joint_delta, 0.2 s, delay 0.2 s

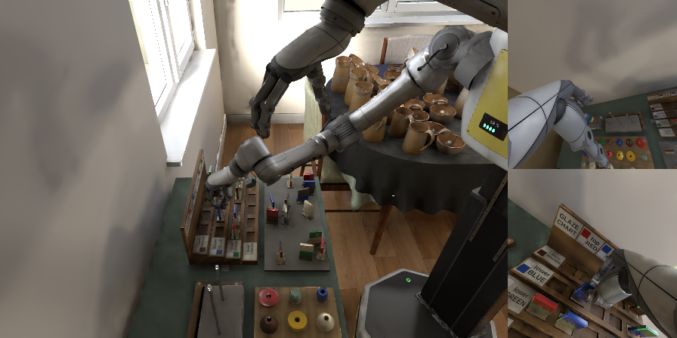R joints 23 29 -15 83 7 -68 46, 706 -423 103, 4 -2 -100, 90 -43 5, 0, tips 17 42 134, 17 61 135, 7 49 68, -11 47 60. L joints 114 31 -72 71 -100 87 -115, 648 -89 599, 0 0 -100, -100 0 0, 104, tips 9 10 133, 25 -112 135, 6 -113 135, -11 -113 131. Torso joints 865. Base. Camera 898 336 888, -30 -71 -64, -91 41 -3

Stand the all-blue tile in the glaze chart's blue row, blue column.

R497496498490495512502500t500501500i500499500m500500500r500500500 B500500500
